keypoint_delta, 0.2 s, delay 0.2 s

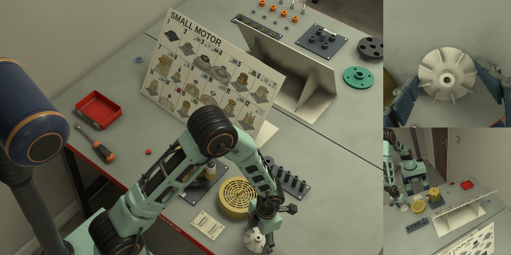R 226 1439 694, 0 100 0, 39 0 -92, 89. Base. Camera 1458, 1 78 62, 100 -1 0

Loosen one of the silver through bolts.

R499498501494501511506500485 B500500500
